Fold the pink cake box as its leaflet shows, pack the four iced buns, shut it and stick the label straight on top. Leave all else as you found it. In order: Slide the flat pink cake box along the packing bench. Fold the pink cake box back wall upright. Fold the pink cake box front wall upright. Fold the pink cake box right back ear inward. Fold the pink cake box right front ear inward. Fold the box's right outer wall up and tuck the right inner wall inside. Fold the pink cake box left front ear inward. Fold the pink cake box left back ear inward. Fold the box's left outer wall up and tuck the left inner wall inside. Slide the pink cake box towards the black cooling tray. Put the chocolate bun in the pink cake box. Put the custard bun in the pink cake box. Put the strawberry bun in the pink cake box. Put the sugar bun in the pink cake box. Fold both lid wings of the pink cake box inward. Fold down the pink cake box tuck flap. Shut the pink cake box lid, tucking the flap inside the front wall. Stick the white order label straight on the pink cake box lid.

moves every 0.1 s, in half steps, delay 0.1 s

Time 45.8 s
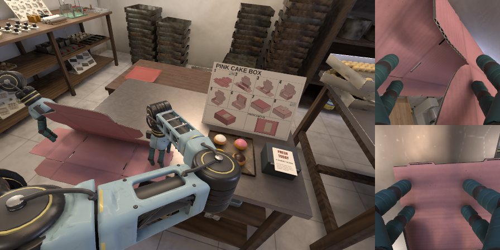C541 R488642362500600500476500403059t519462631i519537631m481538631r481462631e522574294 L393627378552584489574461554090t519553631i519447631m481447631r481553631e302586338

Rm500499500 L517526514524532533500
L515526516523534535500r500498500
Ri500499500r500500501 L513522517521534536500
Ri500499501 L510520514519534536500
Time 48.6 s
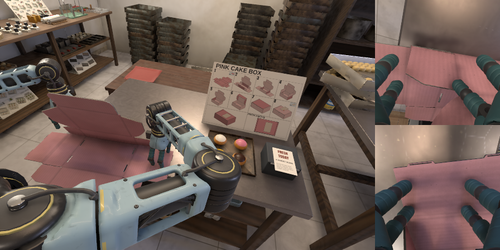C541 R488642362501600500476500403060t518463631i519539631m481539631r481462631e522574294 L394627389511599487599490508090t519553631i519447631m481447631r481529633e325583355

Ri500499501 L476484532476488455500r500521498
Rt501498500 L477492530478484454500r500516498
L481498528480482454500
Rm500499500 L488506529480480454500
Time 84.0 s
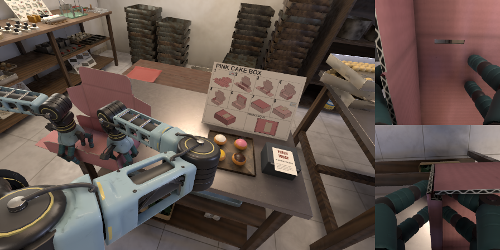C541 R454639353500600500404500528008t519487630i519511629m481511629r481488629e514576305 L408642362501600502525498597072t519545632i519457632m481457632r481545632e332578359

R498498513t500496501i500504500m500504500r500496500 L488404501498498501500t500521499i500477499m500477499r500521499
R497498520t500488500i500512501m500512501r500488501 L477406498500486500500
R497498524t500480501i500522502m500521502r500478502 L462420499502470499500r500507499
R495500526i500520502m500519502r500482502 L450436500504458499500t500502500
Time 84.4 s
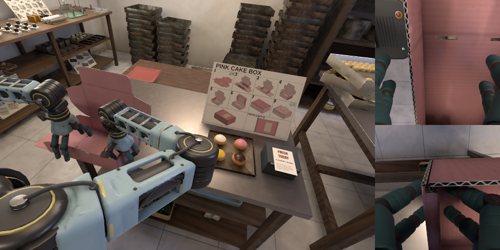C541 R454639355500600500404500528024t519478631i519518630m481519630r481480630e513576306 L406629362501600501523499597112t519565631i519436631m481436631r481564631e330574359

R496500528t500490500m500513501r500488501 L442450502504450499500
R496500528i500507500m500507500 L438462501502448499500
R498500528 L434474501500446500500
R498498528 L431486499498446501500
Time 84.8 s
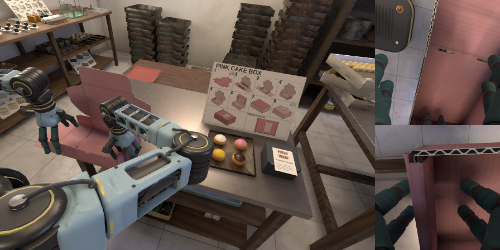C541 R454639360500600500404500528054t519465631i519535631m481535631r481465631e511576309 L398621363501600503497497600112t519566631i519434631m481434631r481566631e322570357

R498498528r500499500 L429494498498446501500
R498498528 L427498498498446501500
R498500528 L427500498496446501500
R498504523 L427502498496446501500
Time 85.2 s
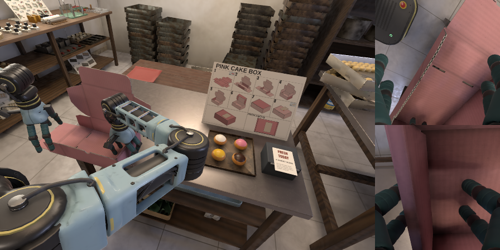C541 R453639364500600500404500528055t519464631i519536631m481536631r481465631e509576311 L387620363501600503469498595112t519566631i519434631m481434631r481566631e312569352

R500512515 L429502498496446501500
R500520506 L430504497496446501500
R500524500 L432506495498446501500
R501522498 L438512493498446501500
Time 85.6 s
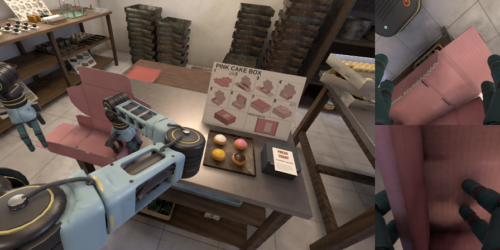C541 R453641367500600500404500528055t519464631i519536631m481536631r481465631e507576313 L376621363501600501443500582112t519566631i519434631m481434631r481566631e303568345

L443518490498446501500
L450524487498446501500
L456530486498446501500
Rm500501501 L462536484499446502500
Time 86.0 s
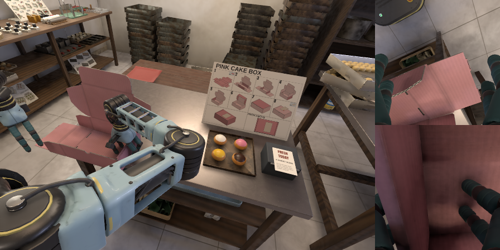C541 R453642367499600501404499528055t519464631i519536630m481535630r481465631e507577312 L367624362501600500422500563112t519566631i519434631m481434631r481566631e295567338

Ri500501501 L468542484501448502500
L475556486501452502500
Rm500502501 L488572489500458500500
Ri500501501 L501572504500468500500e509516508
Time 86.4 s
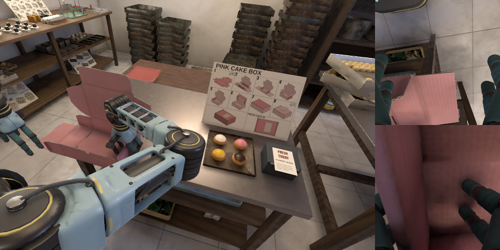C541 R453642367498600501404498528055t519464631i519536631m481535631r481465631e507577312 L362631359500600500408500539112t519566631i519434631m481434631r481566631e291568333

L515554531500480500500e522518527
Rm500502501 L528530554498490501500e536514544
L539512568
L549504569496500501500
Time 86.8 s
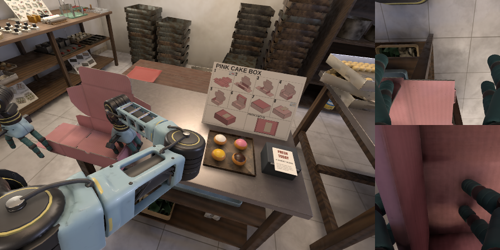C541 R453642367498600501404498528055t519464631i519536631m481535631r481465631e507577312 L364639364500600499404500528112t519566631i519434631m481434631r481566631e294570335

Rm500503501 L560500562496500501500
Ri500502501 L571500550494500502500
L581498535492500502500
L588498522490500503500
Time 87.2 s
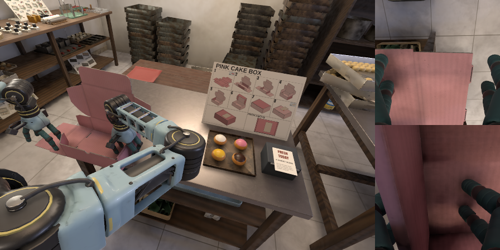C541 R453642367498600501404498528055t519464631i519536631m481535631r481465631e507577312 L375639374499600495404500528112t519566631i519434631m481435631r481566631e306574347

L589498514487500504500m500499500
Rm500503501 L585500500483500505500
L577500478483500505500
L561500468487500504500i500497499
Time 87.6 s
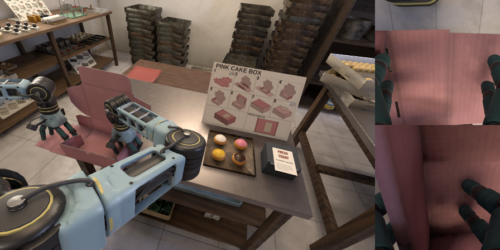C541 R453642367498600501404498528055t519464631i519536631m481535631r481465631e507577312 L386639375496599488404500529112t519566631i519437632m481434631r481566631e316576353

Rm500504501 Li500495499
L510498493498500501500
L483500520503500497500i500495499
L463500530509500495500
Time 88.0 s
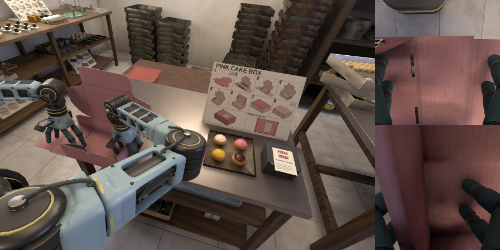C541 R453642367498600501404498528056t519464631i519536631m481536631r481465631e507577312 L391639372495599484404500528112t519566631i519433631m481433631r481566631e322577355

L449500525513500496500i500498499
L441500511513500496500
Rm500503500 L440498501513500496500i500500499
L449498496512500497500i500501499
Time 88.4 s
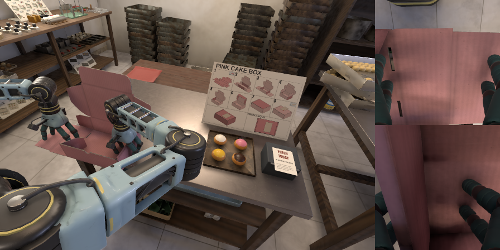C541 R453642367498600501404498528056t519464631i519536631m481536631r481465631e507577312 L384639376497599490404500528112t519566631i519432631m481434631r481566631e317576353

L465500496i500501500
Li500502501
Rm500504500 Li500501501
hold
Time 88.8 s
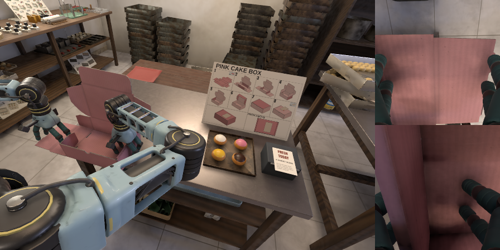C541 R453642367498600501404498528056t519464631i519536631m481536631r481465631e507577312 L379639375499600494404500528112t519566631i519433631m481434631r481566631e310575349

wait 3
Rm500502501
hold
hold
L472496533508500498500
Rm500501500 L445494568513500496500
L425492601519500494500
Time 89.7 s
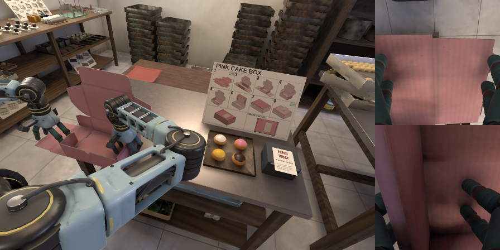C541 R453642367498600501404498528056t519464631i519536631m481537631r481465631e507577312 L377639377499600496404500528112t519566631i519434631m481434631r481566631e308575348

L424492618521500494500
L445494626e507488508
L474498633506500500500
Rm500501501 L504500636501500502500
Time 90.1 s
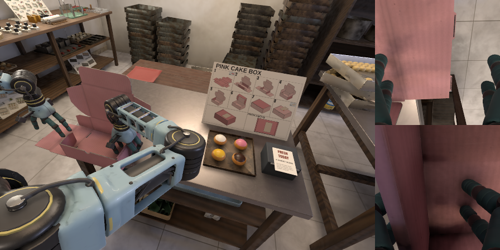C541 R453642367498600501404498528055t519464631i519536631m481537631r481465631e507577312 L368638392502600504404501529112t519566631i519434631m481434631r481566631e305573346

Rm500500501 L525500636497500503500
L537502635495500504500
L546502624494498502500
L559504583
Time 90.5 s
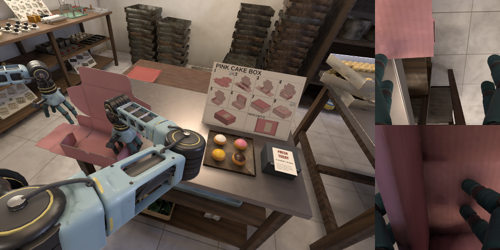C541 R453642367498600501404498528055t519464631i519536631m481537631r481465631e507577312 L369638414501600502404500529112t519566631i519434631m481434631r481566631e319574355

L569502536
L556502486502500501500
L534500451
Ri500502500 L508500427504500501500
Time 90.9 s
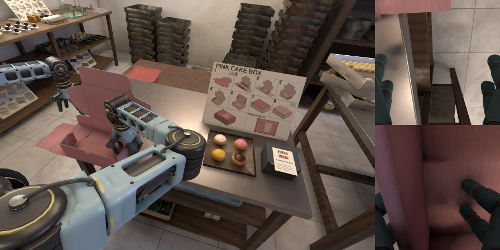C541 R453642367498600501404498528055t519464631i519536631m481537631r481465631e507577312 L378639423500600499404501528112t519566631i519434631m481434631r481566631e335574360

Rm500499500 L492500417504500499500
L491502411506500498500
L497500409507500496500
Rm500499500 L512500411511500495500
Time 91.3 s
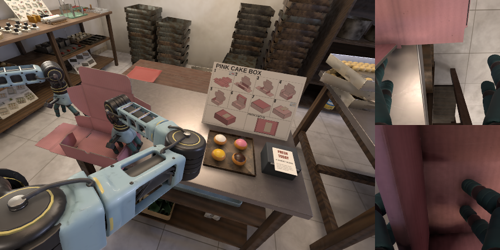C541 R453642367498600501404498528055t519464631i519536631m481537631r481465631e507577312 L378639410500600503404499528112t519566631i519434631m481434631r481566631e321575356

Ri500503501 L527500413513500494500
L544500423515500496500
L557500431517502495500
L565500437519502494500
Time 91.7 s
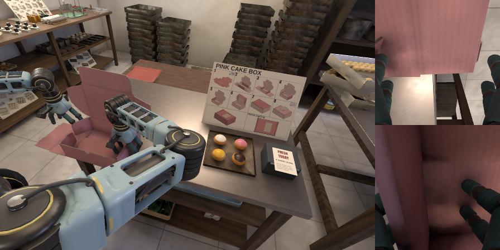C541 R453642367498600501404498528055t519464631i519536631m481537631r481465631e507577312 L382639398503599511404500528112t519566631i519435632m481434631r481566631e316575353

L569500444519502492500e514504506
Rm500498501 L573500466515500494500
L575500486513500494500
Ri500504501 L559500502m500494498
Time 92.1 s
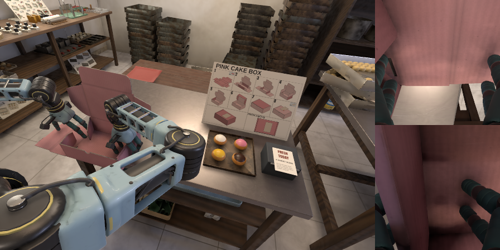C541 R453642367498600501404498528055t519464631i519535631m481536631r481465631e507577312 L391639391505598520404500528112t519566631i519434631m481438633r481566631e317576354

L532500503m500494497
L492500494500500500500m500495498
L459500489494500502500m500496498
L443500496490500503500
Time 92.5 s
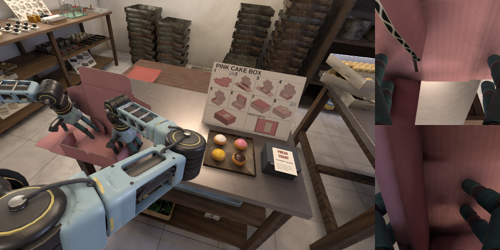C541 R453642367498600501404498528055t519464631i519536631m481537631r481465631e507577312 L398639391507597523404500528112t519566631i519434631m481433631r481566631e322577355

L441500511488500503500
Rm500497500 L445500526487500504500m500501500
L451498533487500504500
L466498527
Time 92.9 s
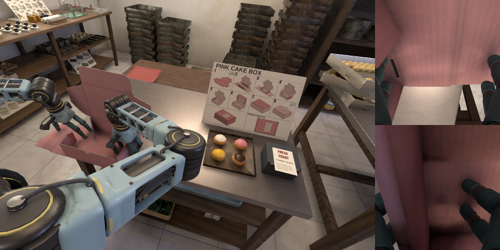C541 R453642367498600501404498528055t519464631i519536631m481537631r481465631e507577312 L389639391505598518404500528112t519566631i519434631m481431630r481566631e316576353

L480498516494500502500m500501501
Rm500497500 Lm500501501
hold
Ri500504501
